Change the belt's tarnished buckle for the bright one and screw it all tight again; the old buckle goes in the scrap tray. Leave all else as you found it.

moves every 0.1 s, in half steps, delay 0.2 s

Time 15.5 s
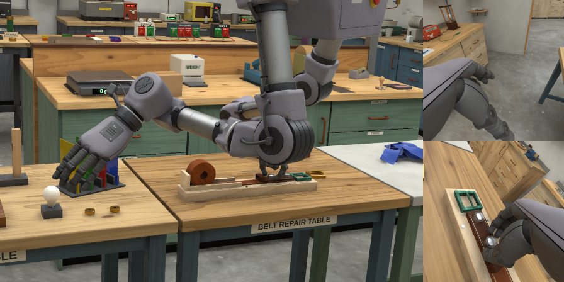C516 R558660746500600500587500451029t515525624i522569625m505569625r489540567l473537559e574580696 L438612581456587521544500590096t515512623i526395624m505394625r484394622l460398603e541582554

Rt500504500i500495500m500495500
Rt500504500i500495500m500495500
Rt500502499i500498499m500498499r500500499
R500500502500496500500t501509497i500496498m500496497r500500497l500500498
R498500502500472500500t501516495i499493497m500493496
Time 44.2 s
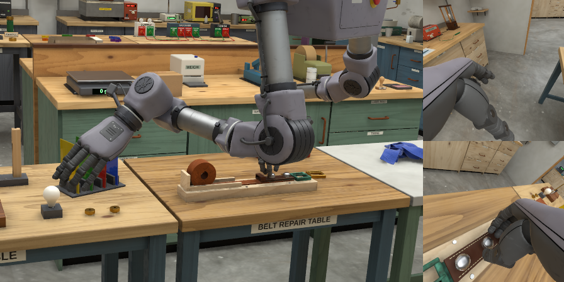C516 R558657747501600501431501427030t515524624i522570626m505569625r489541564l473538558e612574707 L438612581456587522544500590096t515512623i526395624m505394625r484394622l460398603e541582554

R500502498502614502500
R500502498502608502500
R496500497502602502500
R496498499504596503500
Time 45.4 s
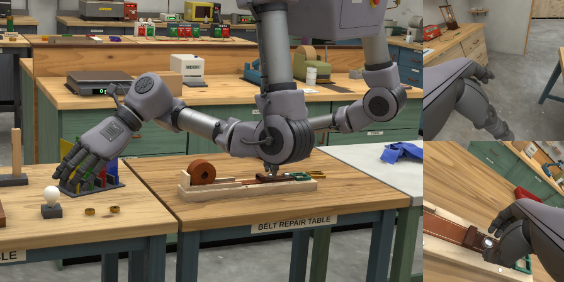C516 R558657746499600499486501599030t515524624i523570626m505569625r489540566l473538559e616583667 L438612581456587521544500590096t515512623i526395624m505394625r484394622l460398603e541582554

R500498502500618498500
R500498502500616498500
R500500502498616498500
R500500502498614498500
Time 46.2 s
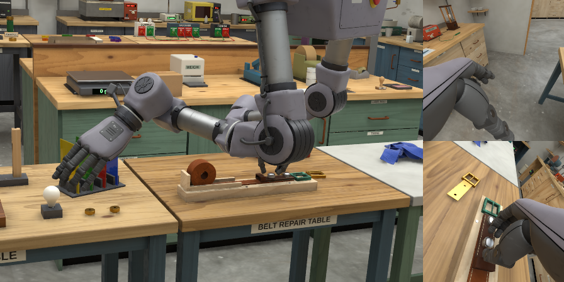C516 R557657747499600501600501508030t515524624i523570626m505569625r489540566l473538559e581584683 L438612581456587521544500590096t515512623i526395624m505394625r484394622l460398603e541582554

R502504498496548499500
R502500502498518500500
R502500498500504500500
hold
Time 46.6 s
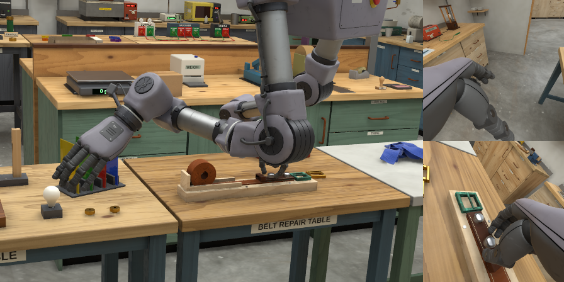C516 R558659747500600500588500453030t515524624i523570626m505569625r489540566l473538559e575580696 L438612582456587521544500590096t515512623i526395624m505394625r484394622l460398603e541582554

R500500500
Ri500497500m500498500
R500504500t500504501i499494500m500495500
R500506500i499494500m500495500
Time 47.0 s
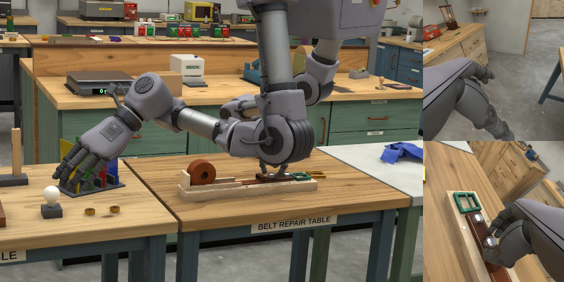C516 R558659747500600500587500451030t515524624i522570626m505569625r489540566l473538559e575580696 L438612581456587521544500590096t515512623i526395624m505394625r484394622l460398603e541582554

Rt500505500i499493500m500495500
Rt500506500i499493500m500495500
Rt500506500i500498500m500494500
Rt501503499i500496499m500498499
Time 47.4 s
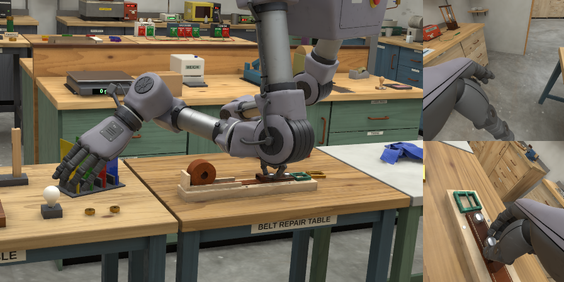C516 R558659747500600500587500451020t515528625i522563626m505563626r489540566l473538559e575580696 L438612581456587521544500590096t515512623i526395624m505394625r484394622l460398603e541582554

Rt501507498i500494498m500497498r500500498l500500499
R500502500500496500500t501512496i499491497m500494497r500500497l500500497
R498502500500476500500t501509497i499493498m500496498r500500497
R498500500500448500500m500496498r500500497l500500498
R498500500500418500500r500500497l500500498
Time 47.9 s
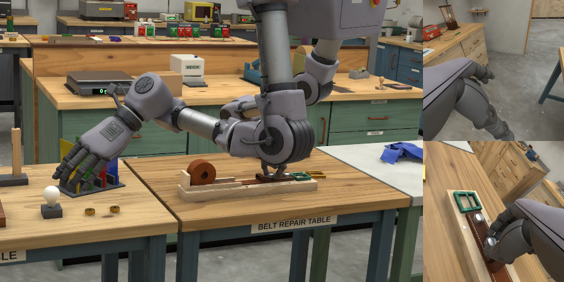C516 R558660747500600500589500454017t515530624i522561626m505562625r489540564l473538557e575580695 L438612581456587521544500590096t515512623i526395624m505394625r484394622l460398603e541582554

R498502500500398500500t501510497i499492497m500495498r500500497l500500498
R498500498500388500500t501512497r500500497l500500498
R498500498502386500500i499491497m500494498r500501497l500501498
R498500498502384500500r500501497l500501498
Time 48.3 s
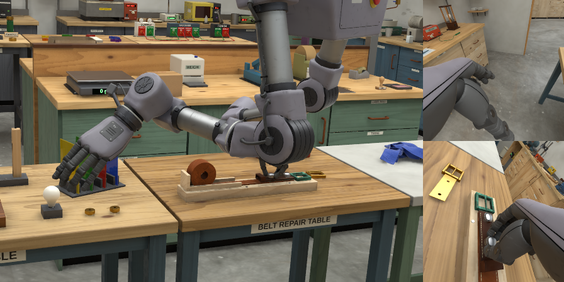C516 R558660747500600499600500502017t515530624i522561626m505562625r489540561l473538555e578584686 L438612581456587521544500590096t515512623i526395624m505394625r484394622l460398603e541582554

R500500498502384500500m500495498l500501498
R500500498500384502500r500501498
R501500496500384502500
R503500496502384502500t500513496r500501499l500501499
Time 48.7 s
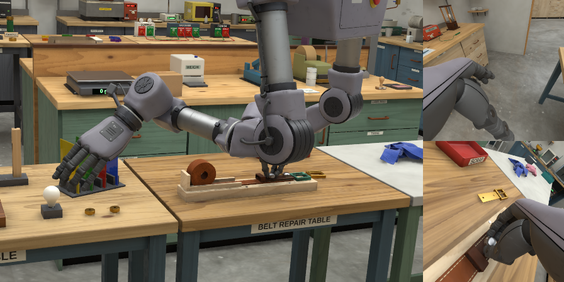C516 R557660747501600500567500575016t515530624i522561626m505561625r488541557l473539552e593586671 L438612581456587521544500590096t515512623i526395624m505394625r484394622l460398603e541582554

R503502496502386502500
R502500498500388502500
R504500499500396502500
R504500501500400502500
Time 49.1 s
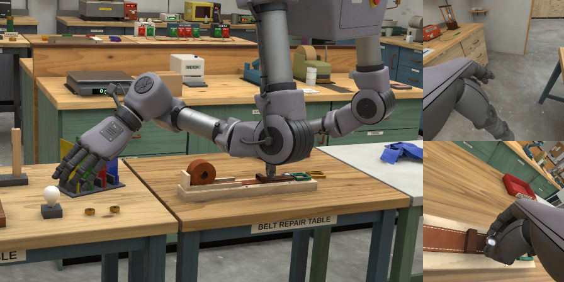C516 R557660746501600500481500598016t515530624i522561626m505561625r488543556l472540551e616582668 L438612581456587521544500590096t515512623i526395624m505394625r484394622l460398603e541582554

R504500501500406502500
R506502501498408502500
R506502501498408500500
R504500503498408500500
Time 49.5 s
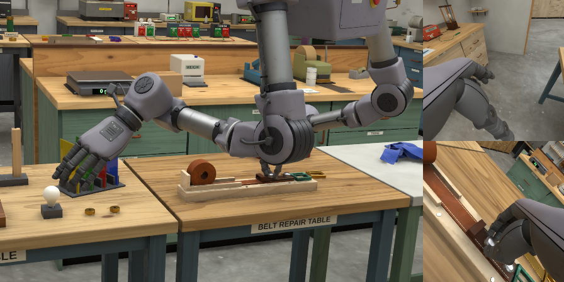C516 R558660746501600501428500569016t515530624i522561626m505561625r488543556l472540551e625579675 L438612581456587521544500590096t515512623i526395624m505394625r484394622l460398603e541582554

R504500501498402500500
R504500503496394501500
R502500502496390501500
R501500504496386501500
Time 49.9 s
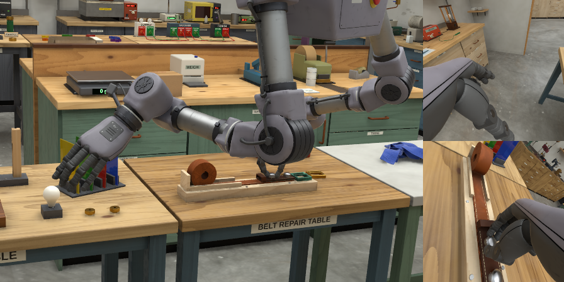C516 R558660746501600501400501510016t515530624i522561626m505561625r488543556l472540551e629573692 L438612581456587521544500590096t515512623i526395624m505394625r484394622l460398603e541582554

R500500502498384500500
R500500502498384500500
R500502502498382498500
R500502502499382496500
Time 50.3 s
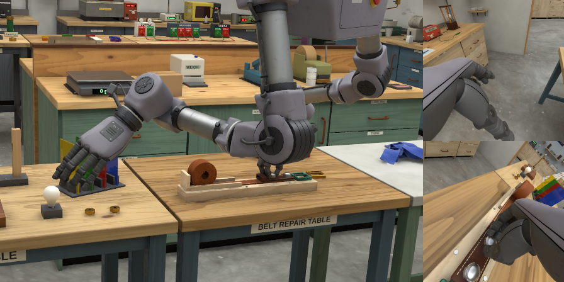C516 R558660747499600501430500429016t515530624i522561626m505561625r488543555l472540551e609574707 L438612581456587521544500590096t515512623i526395624m505394625r484394622l460398603e541582554

R498500502499384496500
R496500501498386498500t499512497
R496500501498394498500
R496500501501412496500
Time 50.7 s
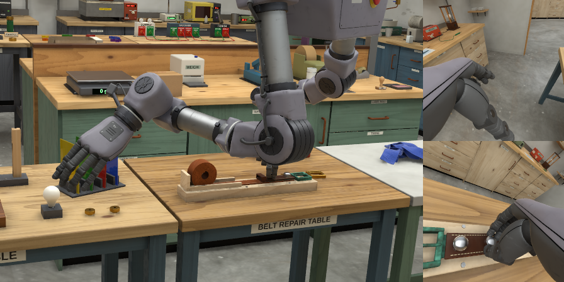C516 R559660747499600501494501400016t515531624i522561626m505562625r488543555l472540551e590576709 L438612581456587521544500590096t515512623i526395624m505394625r484394622l460398603e541582554

R496498499500438498500
R496496499500472498500
R496492499
R496490499t502512497
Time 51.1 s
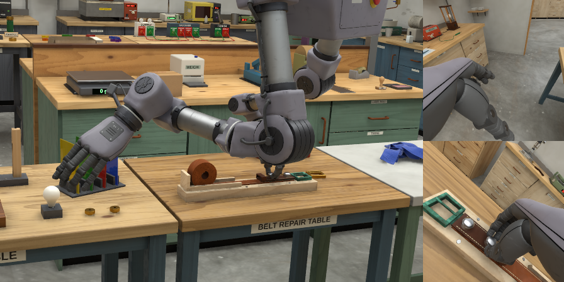C516 R558660747499600500554500416016t514530624i522561626m505562625r488543555l472540551e577577705 L438612581456587521544500590096t515512623i526395624m505394625r484394622l460398603e541582554

R496490499
R500492500t502510497i499493498m500495498
R502494500t502508498i500494498m500496499
hold
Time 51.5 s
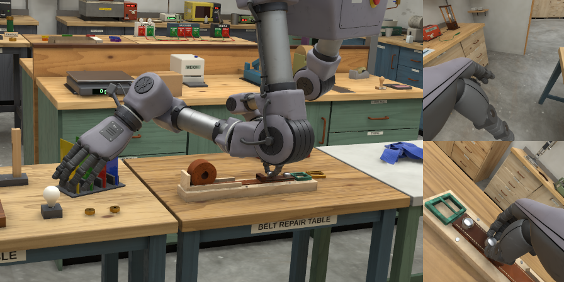C516 R558658747500600500557500418016t513530624i522561626m505562625r488543555l472540551e577577704 L438612581456587521544500590096t515512623i526395624m505394625r484394622l460398603e541582554

R500498500t502509498m500497499
hold
hold
R500490502500522500500
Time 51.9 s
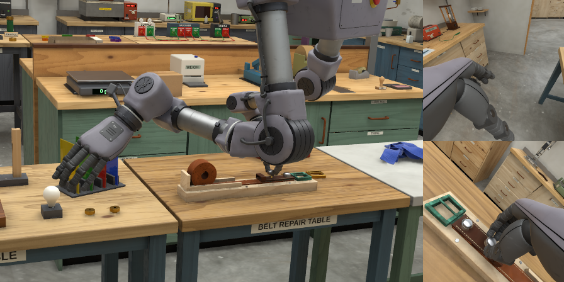C516 R558657747500600500557500418017t514529624i522561626m505562625r488543555l472540551e578578703 L438612581456587521544500590096t515512623i526395624m505394625r484394622l460398603e541582554

R499482504500548500500
R501484518500572500500
R499492528500588500500t501511497i500493498m500496498
R498496536500596502500t501513497m500495498
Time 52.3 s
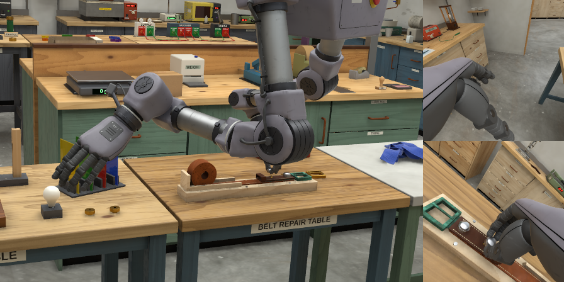C516 R558655747500600500543500410017t515529624i522561625m505562625r488543555l472540551e581577705 L438612581456587521544500590096t515512623i526395624m505394625r484394622l460398603e541582554

R497498538500598502500t501513496
R498500536500598502500t502513496
R497498538500600502500
R499500538500600502500i499492498
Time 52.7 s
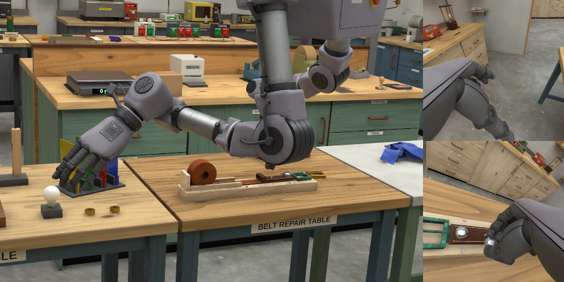C516 R557654754500600500481500402016t514530624i522561626m505562625r488543555l472540551e590573714 L438612581456587522544500590096t515512623i526395624m505394625r484394622l460398603e541582554

R497500538500598502500
R495500538500600502500
R497500538500602502500
R498508536502598502500
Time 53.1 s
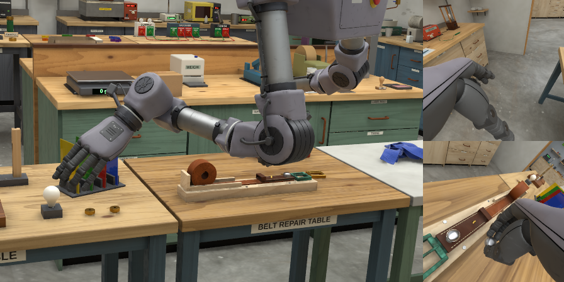C516 R557654762501600500422501437016t515530624i522561626m505562625r488543555l472540551e605570715 L438612581456587521544500590096t515512623i526395624m505394625r484394622l460398603e541582554

R496520532502594502500
R496550520502578502500
R498574510502558500500
R498570502502534500500
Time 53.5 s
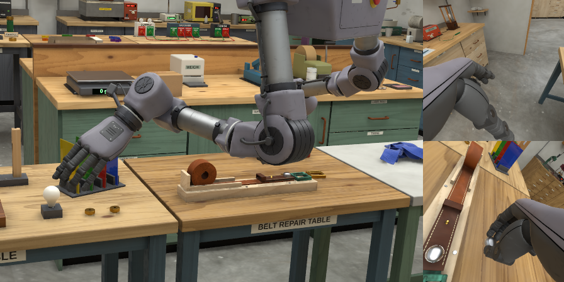C516 R556656769501600499400501501016t515530624i522561626m505562625r488543555l472540551e616570710 L438612581456587521544500590096t515512623i526395624m505394625r484394622l460398603e541582554

R498548502502514500500
R500526500
R500510500t501511497
Rt501508498i500494498m500497499
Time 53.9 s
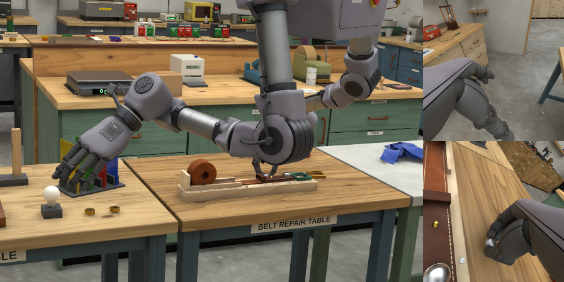C516 R556669770500600499404500529016t515530624i522561626m505562625r488543555l472540551e609575706 L438612581456587521544500590096t515512623i526395624m505394625r484394622l460398603e541582554

Rt501509498m500496499
Rt501507499i500495499m500497499
Rt500502500i500498500m500499500
R500502500500502500500t500500499i500501500m500501500
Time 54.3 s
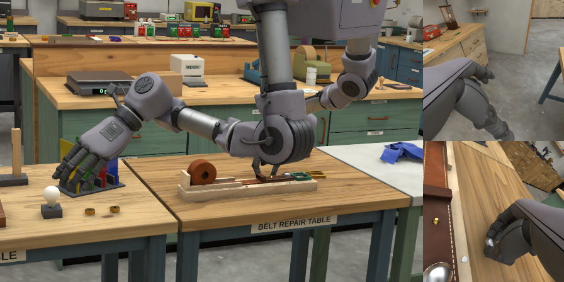C516 R556670770500600500404500529017t514530624i522561626m505562625r488543555l472540551e608575706 L438612581456587521544500590096t515512623i526395624m505394625r484394622l460398603e541582554

hold
Rt500500499i500502500m500501500
Ri500502500m500501500
Rt500498500i500505500m500503499
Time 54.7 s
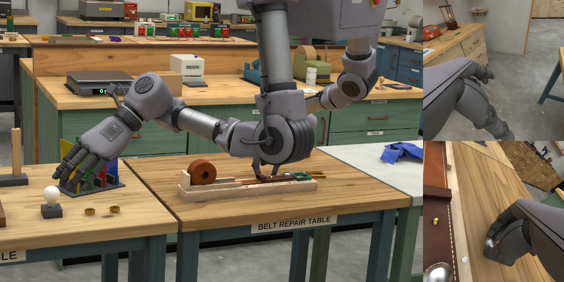C516 R556670770500600500404500530019t514528624i522561626m505563626r488543555l472540551e608575706 L438612581456587521544500590096t515512623i526395624m505394625r484394622l460398603e541582554

Rt501494501i501510500m500506500r500499503l500499502
Ri501512500r500498506l501498505
Rt501497500i501510500r500498508l500498506
R500496498t500498500i500504500l500499505
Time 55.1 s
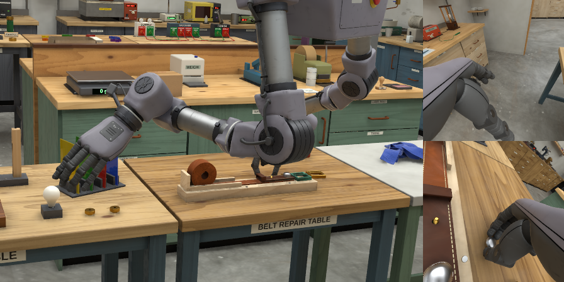C516 R556670770500600500405500530025t514525624i522565625m505566625r488542556l472540551e608575706 L438612581456587521544500590096t515512623i526395624m505394625r484394622l460398603e541582554

R502474500500506500500i500498500r500500504l500500504
R502448500500514500500t500501500i500496500
R507426495500532498500t500502500
R511418486500550500500r500500501
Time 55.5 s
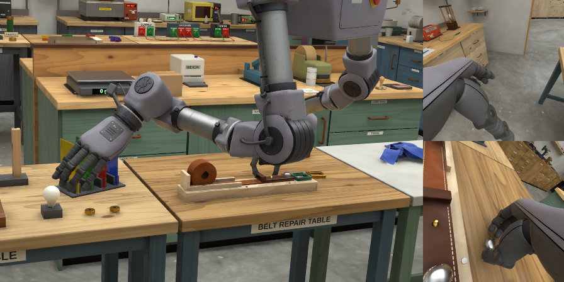C516 R556668770500600500405500531034t515522624i523573625m505569626r489540564l473538558e610575705 L438612581456587521544500590096t515512623i526395624m505394625r484394622l460398603e541582554

R517442475500566500500
R522472469500576500500
R523494464500584502500
R528498460502592500500
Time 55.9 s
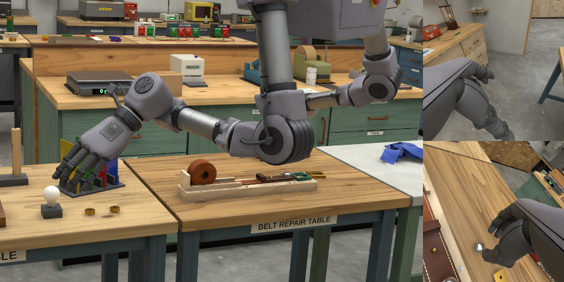C516 R558654768501600500420501560031t515524624i523570625m505569626r489540566l473538559e624574696 L438612582456587521544500590096t515512623i526395624m505394625r484394622l460398603e541582554

R530500459502594500500
R530502461502596500500
R531502461500596498500
R529502463500592498500
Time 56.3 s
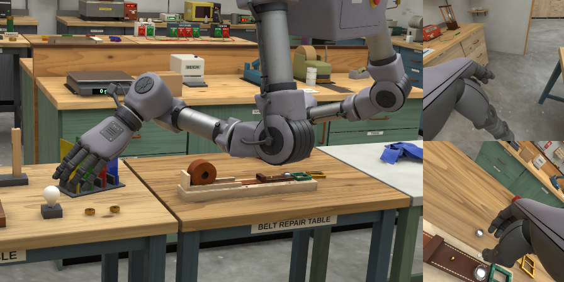C516 R564652760500600499470501595031t515524624i523570625m505569626r489540566l473538559e624578681 L438612581456587521544500590096t515512623i526395624m505394625r484394622l460398603e541582554

R522508469500580498500
R513518482500560498500
R505518493500540498500
R500510498
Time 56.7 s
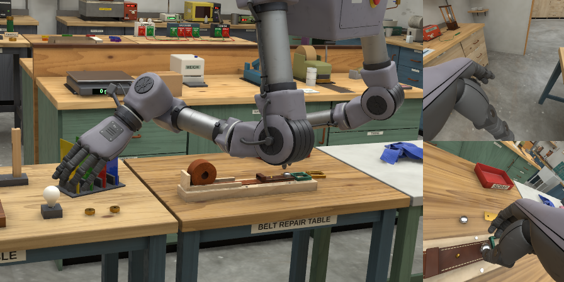C516 R570653753499600500532500595031t515524624i523570625m505569626r489540566l473538559e617582672 L438612581456587521544500590096t515512623i526395624m505394625r484394622l460398603e541582554

hold
R500502500498500500500
R500502500
hold
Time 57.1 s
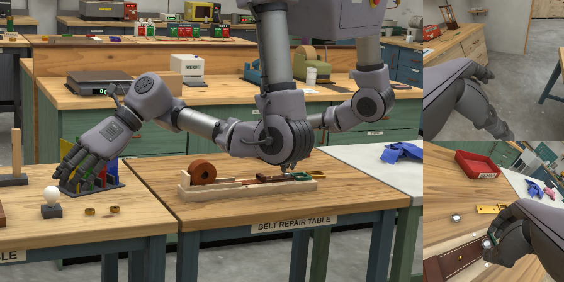C516 R570655752500600500548500588031t515524624i523570625m505569626r489540566l473538559e612584672 L438612581456587521544500590096t515512623i526395624m505394625r484394622l460398603e541582554

R502508500
R504522503500498500500
R504524503500496500500
R502514500
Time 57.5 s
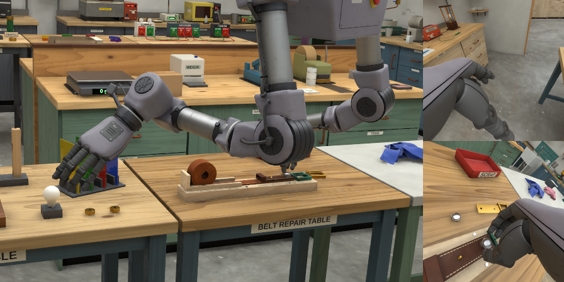C516 R570656752500600500548500587031t515524624i523570625m505569626r489540566l473538559e611584672 L438612581456587521544500590096t515512623i526395624m505394625r484394622l460398603e541582554

hold
hold
hold
R500502500t500503500i500497500m500496500
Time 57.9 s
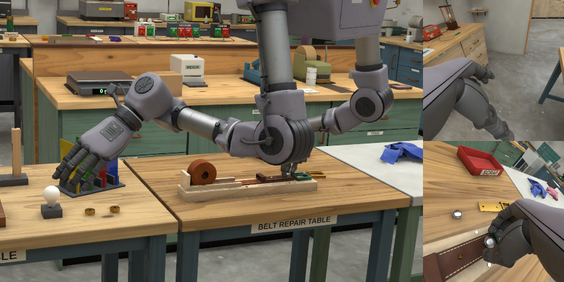C516 R571659752500600500547500588031t515524624i523570625m505569626r489540566l473538559e611584672 L438612581456587521544500590096t515512623i526395624m505394625r484394622l460398603e541582554

R498504498t500504500i500495500m500494500
Rt500504500i500495500m500494500
R500502500t500504500i500495500m500494500
Rt500504500i500495500m500499500
Rt500504500i500501500m500500499
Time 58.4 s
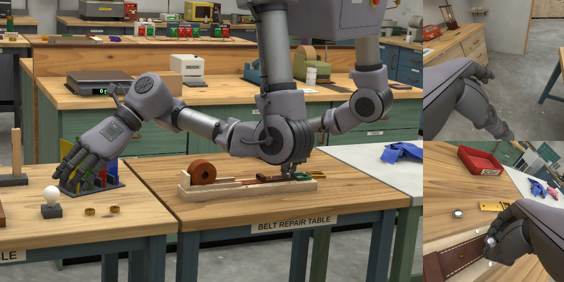C516 R571660752500600500547500588022t515528624i522565625m505564626r489540566l473538559e611584672 L438612581456587521544500590096t515512623i526395624m505394625r484394622l460398603e541582554

Rt500504499i500498499m500496498
R500502498500496500500t501510497i500494498m500492497r500500498l500500498
R500500498500474500500t502516494i499490497m500489496r500500497
R500500498500444500500t502517494i499490497r500500497l500500497
R500500498500416500500r500500497
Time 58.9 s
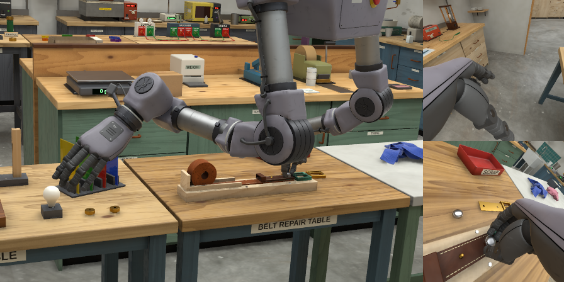C516 R571660752500600500546500589017t515530624i522564625m505562625r489540566l473538559e611584672 L438612581456587521544500590096t515512623i526395624m505394625r484394622l460398603e541582554

R500500498500398500500i499490497r500500497l500500498
R502502498500392500500t500515495r500500497l500500498
R502502500500396502500r500500497l500500498
R502500500500402502500
